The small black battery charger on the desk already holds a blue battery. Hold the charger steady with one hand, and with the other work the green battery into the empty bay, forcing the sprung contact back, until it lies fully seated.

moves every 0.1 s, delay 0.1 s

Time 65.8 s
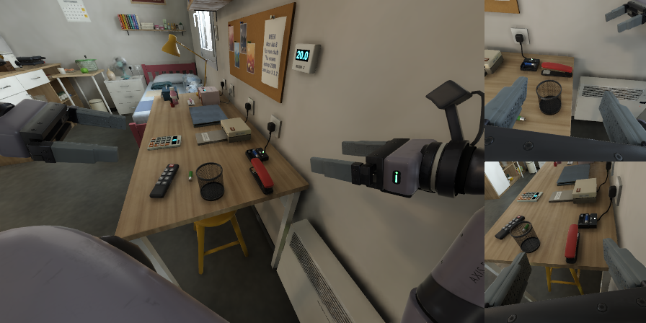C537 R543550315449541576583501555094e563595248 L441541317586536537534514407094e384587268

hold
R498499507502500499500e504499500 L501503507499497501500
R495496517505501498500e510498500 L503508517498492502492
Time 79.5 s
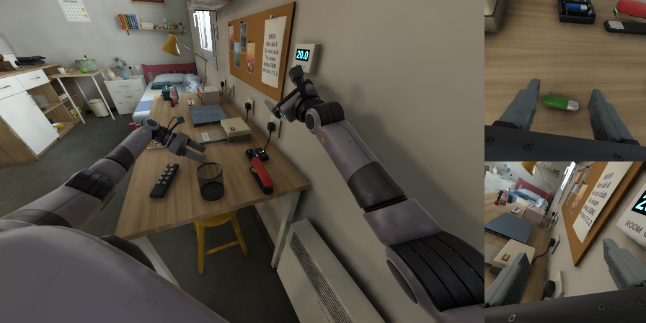C537 R531537386475500597576438519094e562562267 L458601388578561514517500401064e408574309

L500496501499481501500e480511481
L499496501499480502500
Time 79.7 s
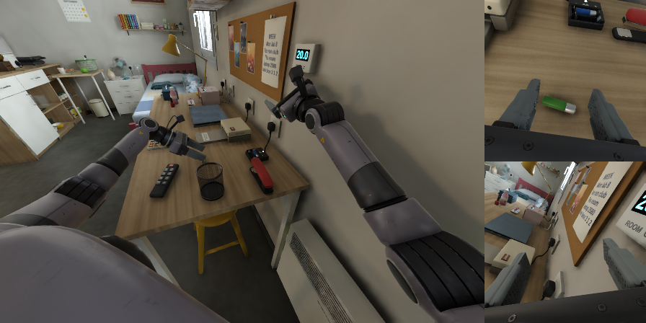C537 R531537386475500597576438519094e562562267 L458600388575562524530500405064e404576305

L499496501499480502500
L500496501499481501496
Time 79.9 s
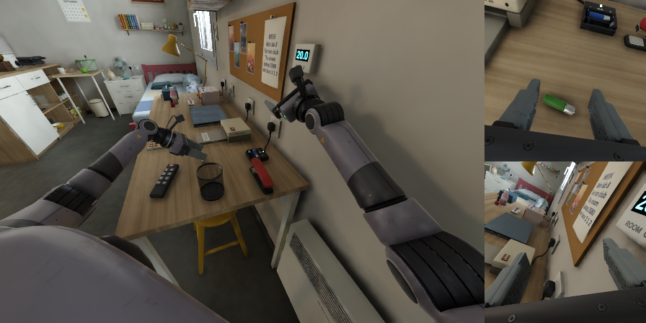C537 R531537386475500597576438519094e562562267 L458600388569563534544500410064e400577301

L500496500499481501500
L499497500498481501492
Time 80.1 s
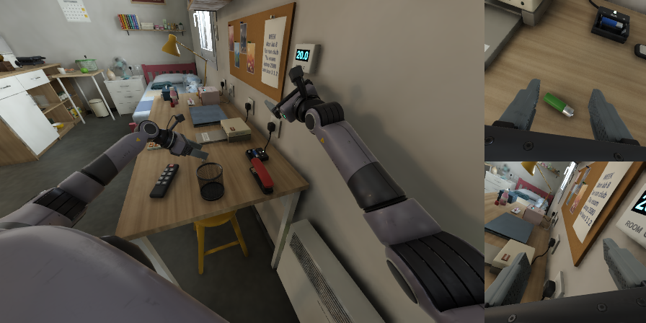C537 R531537386475500597576438519094e562562267 L458599388564564543556501417064e396576299

L499497500498480501500
L499497500498480501497
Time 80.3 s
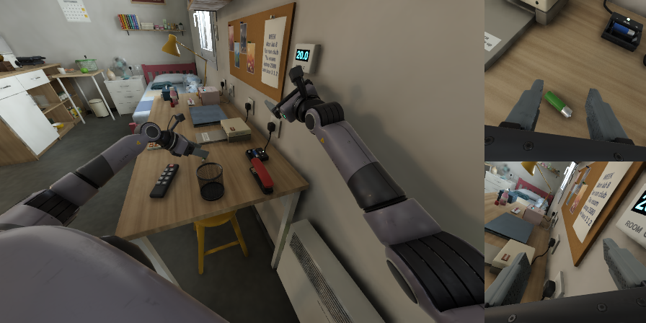C537 R531537386475500597576438519094e562563267 L458598388558565549564500423056e395576298

L499497499498480501500
L498498499498481500497e501504498
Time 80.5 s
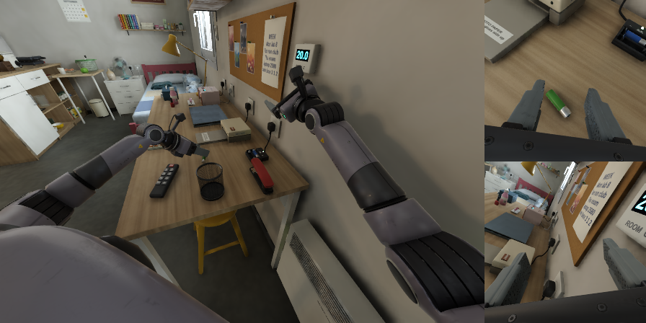C537 R531537386475500597576438519094e562562267 L457597388548566558577501436053e393575297

L498499498498480500500
L498499498498480501496
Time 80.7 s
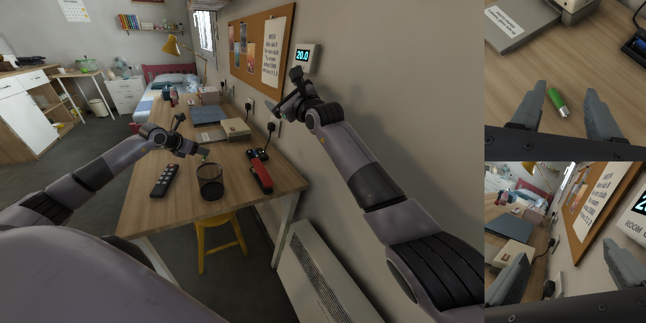C537 R531537386475500597576438519094e562563267 L457597388542566562583500445050e393575297

L498498498498480501500
L498498498498480500500
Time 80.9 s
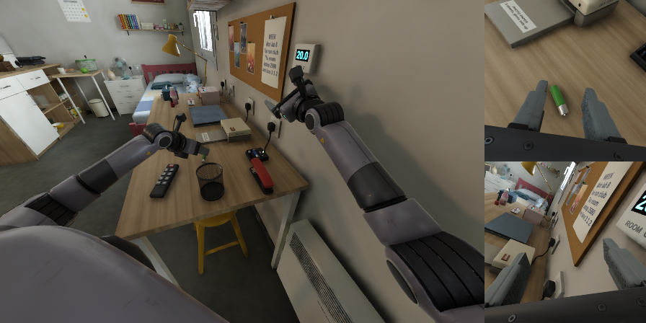C537 R531537386475500597576438519094e562563267 L457596387531567567590500457046e395577297

L499499497498480500500
L499499496498481500500
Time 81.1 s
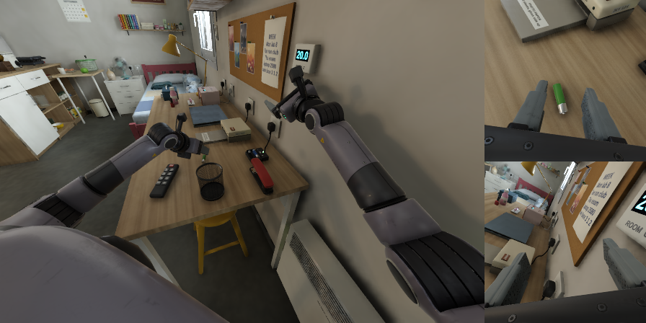C537 R531538386475500597576438519094e562563267 L457596387521568570596500471046e397579298

L499499496498481500500
L498500496498481500500
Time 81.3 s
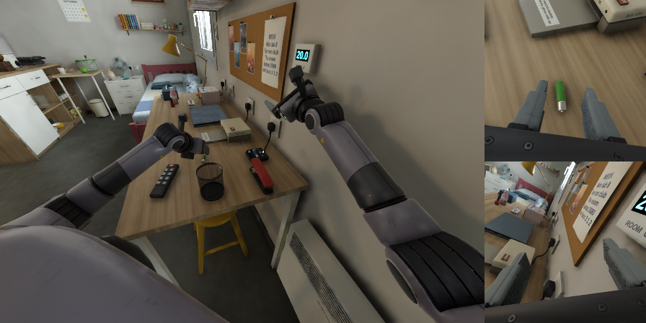C537 R531538386475500597576438519094e562563267 L456595386509569572599500488046e402581300

L499502496498483500500
L499502497498486500500
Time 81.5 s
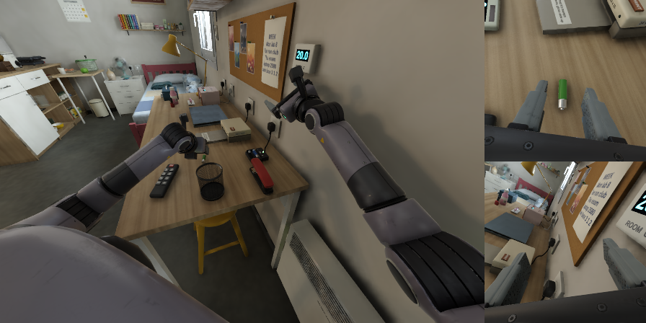C537 R531538386475500597576438519094e562563267 L456596385502570572600499498046e404582301

Le507499505
hold
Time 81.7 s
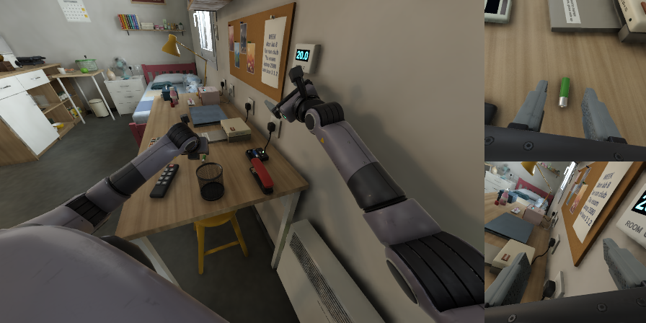C537 R531538386475500597576438519094e562563267 L456596385495570571600499507046e407583302

L499501500500499500500
hold
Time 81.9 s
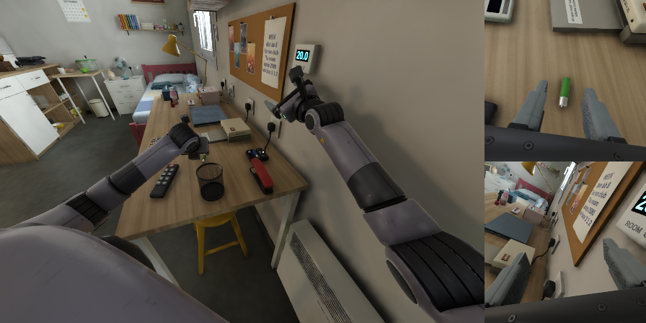C537 R531538386475500597576438519094e562563267 L456596385494570571600500508046e407583303

hold
L501507506500501501494e499496503
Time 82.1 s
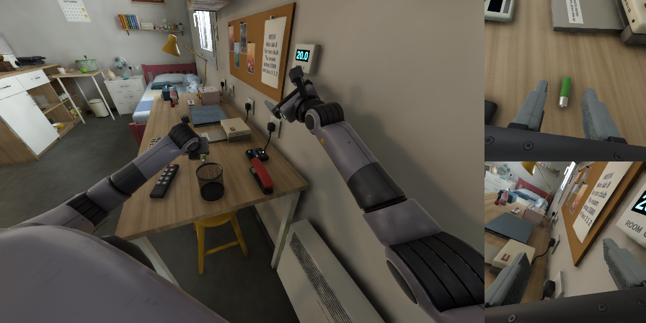C537 R531538386475500597576438519094e562563267 L456596384494570571600500509046e407583303

L502514512e500494505
L502519512e501498503
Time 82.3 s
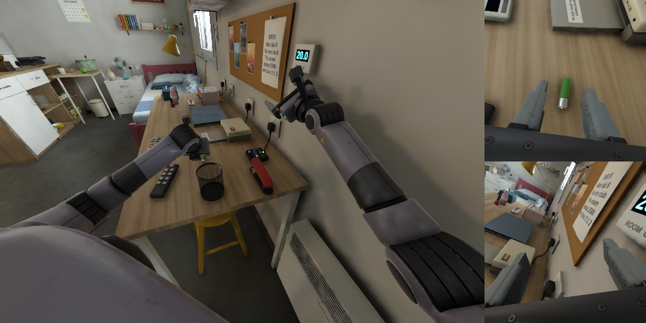C537 R531537386475500597576438519094e562563267 L456598386494570571600501508046e407582303

L501520507500500500500
L501518503
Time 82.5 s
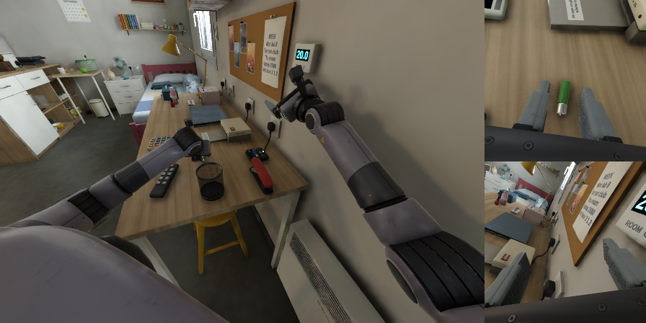C537 R531537386475500597576438519094e562562267 L456602388494571571600501508040e407581304

L500514501
L500508500
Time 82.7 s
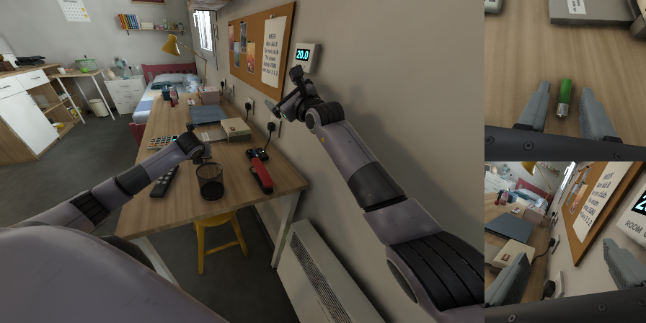C537 R531537386475500597576438519094e562562267 L456606389494570571600501508040e408583303

hold
hold
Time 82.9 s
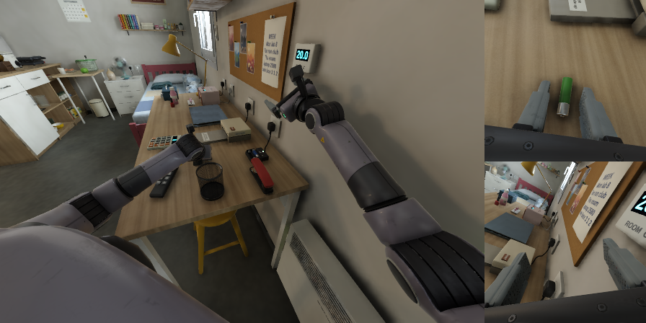C537 R531537386475500597576438519094e562562267 L456607389494570571600501508040e408583303

L500502500499500500460
hold
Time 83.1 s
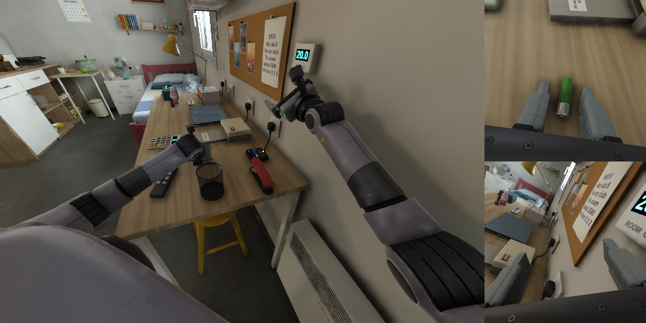C537 R531537386475500597576438519094e562562267 L456607389494570571600501508039e408583303

hold
hold
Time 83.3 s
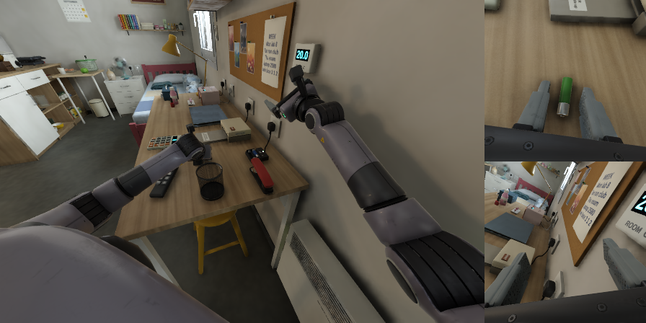C537 R531537386475500597576438519094e562562267 L456607389494571571600501508040e408583303

hold
hold
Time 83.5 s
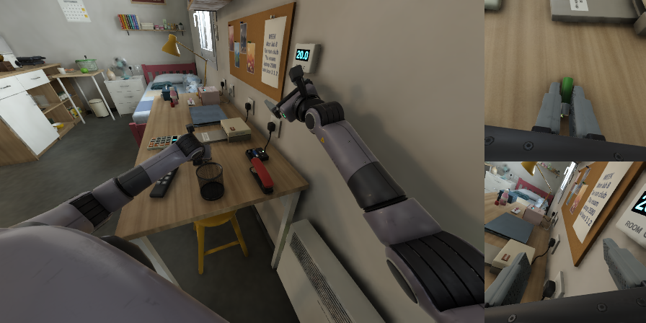C537 R531537386475500597576438519094e562562267 L456607389493571570600501508013e408583303

hold
hold
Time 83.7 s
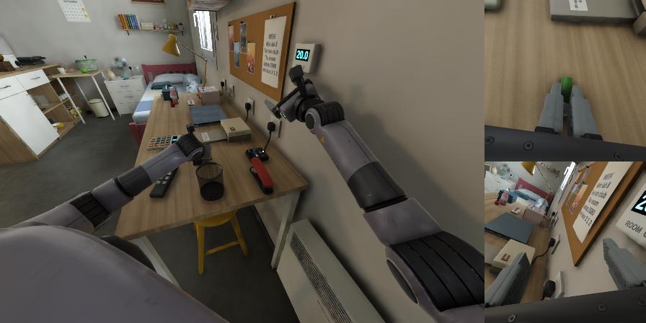C537 R531537386475500597576438519094e562562267 L456607389493571571600501508012e408583303

L501492500
L501480500
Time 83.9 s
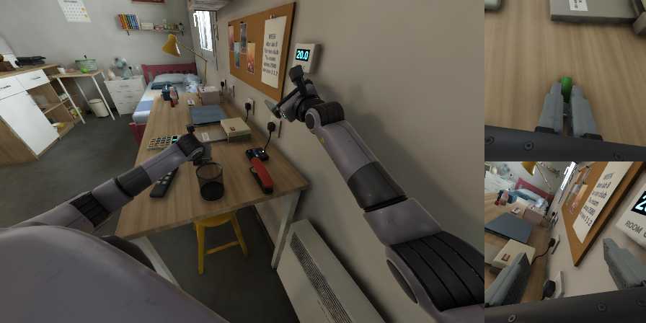C537 R531537386475500597576438519094e562562267 L457606389494571570600501508012e408582303

L501467500499499498500
L503460499498498497500
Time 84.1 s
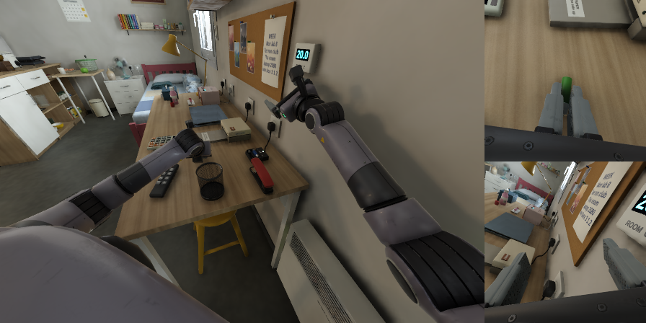C537 R531537386475500597576438519094e562562267 L457601389494571570600501508012e408582304

L505456499497497496500e508481516
L508457499496496496500e508476518
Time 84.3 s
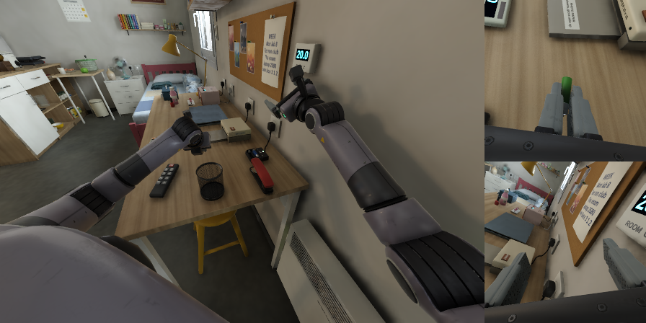C537 R531537386475500597576438519094e562562267 L457592389495572569599498510012e409579306

L509460499496496496500e508473518
L510466500497497496500e507474515
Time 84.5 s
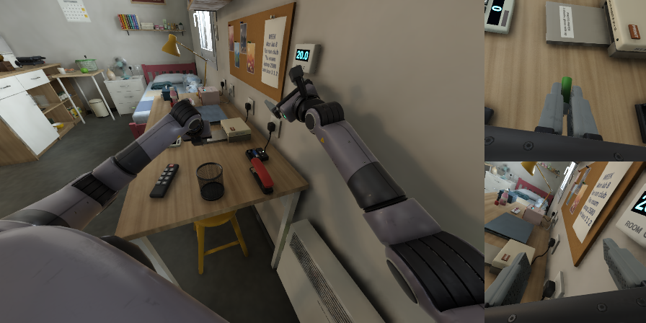C537 R531537386475500597576438519094e562562267 L460581389495575566599494514012e412571312

L507480500498498497500e504483509
hold
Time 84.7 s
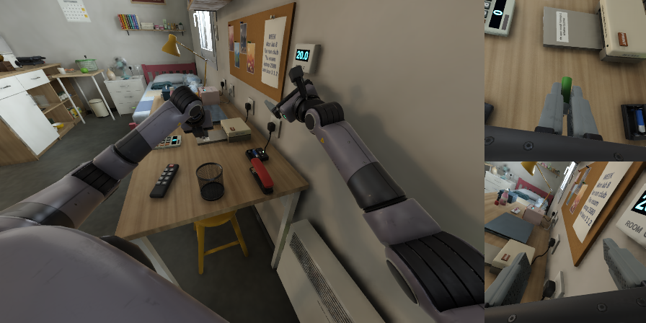C537 R531538386475500597576438519094e562563267 L461576389495576565598492516012e413567315

L500500500
hold
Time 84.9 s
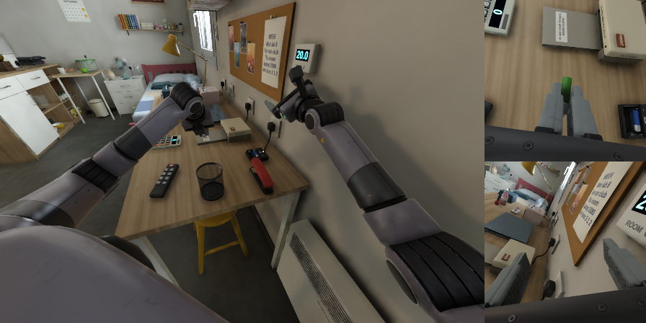C537 R531537386475500597576438519094e562563267 L461576389495576564598492516012e413567315

hold
L502500500
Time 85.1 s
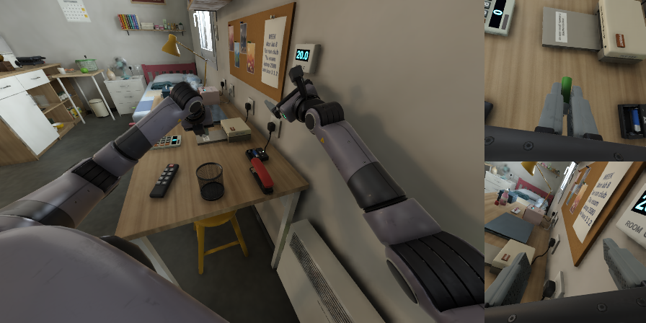C537 R531537386475500597576438519094e562562267 L461576389495576564598492516012e413567315

L507501500500501500500
L514501500499502499500e504494504
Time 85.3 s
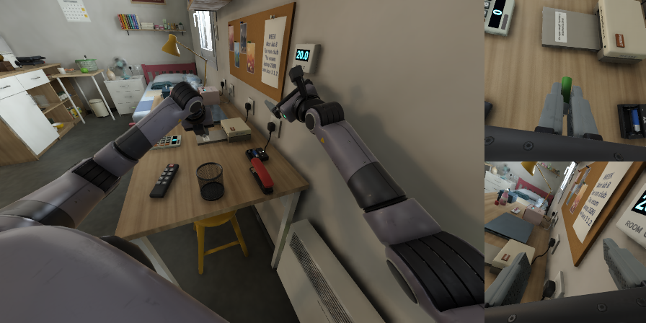C537 R531537386475500597576438519094e562562267 L463576389496576564598492516012e414567315

L521500500498503498500e506489506
L527499499497503497500e509486508
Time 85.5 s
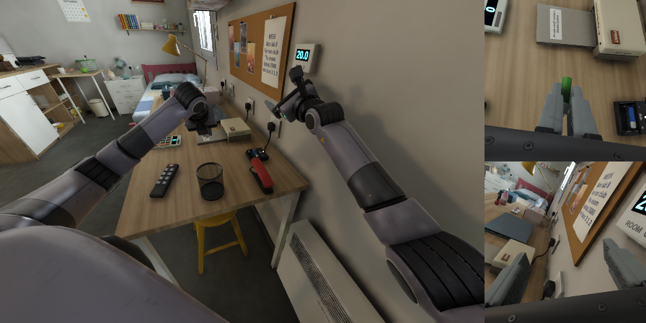C537 R531537386475500597576438519094e562562267 L467576389498577563599491514012e415565316

L533498497497504496500e512483510
L535496497496503496500e514478511
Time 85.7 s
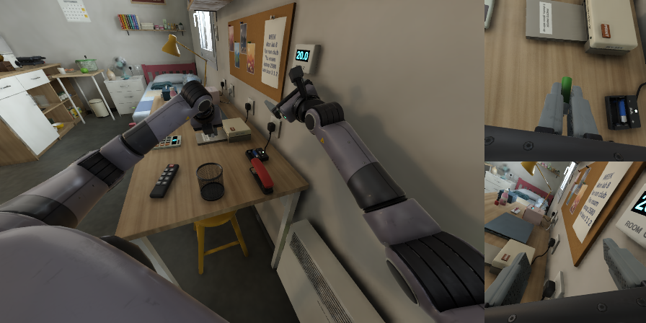C537 R531538386475500597576438519094e562562267 L472576389501578562599489512012e416563317

L535493497495502496500e516474511
L534490496495501496500e516470510
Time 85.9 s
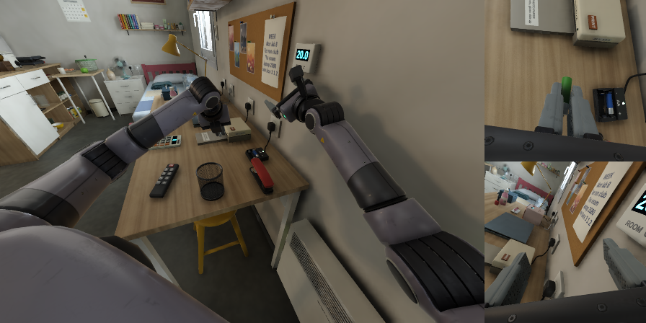C537 R531537386475500597576438519094e562562267 L481575388505581559598486511012e421556321

L531487496495500495500e516466509
L526483497495498495500e513464506
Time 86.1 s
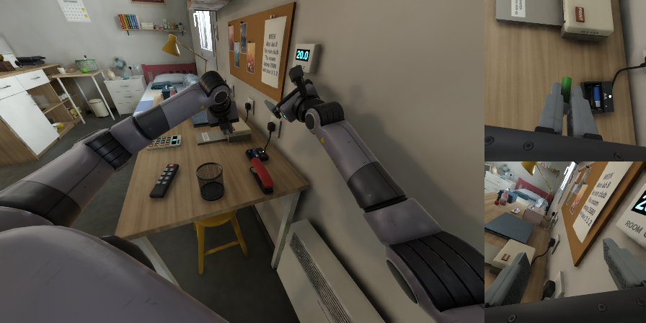C537 R531537386475500597576438519094e562563267 L488572387507583556598484512012e424549322

Re501500500 L521479498495495495500e513461504
L515476500495494495500e512459501
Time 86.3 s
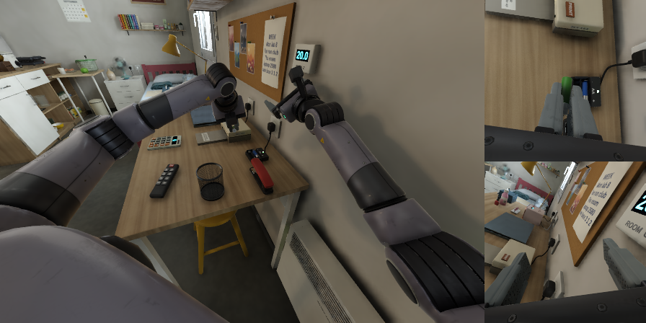C537 R531538386475500597576438519094e562562267 L491569387508584554597481514012e426545323

L509473502495492495500e511460498
L504471503495491495500e510464496
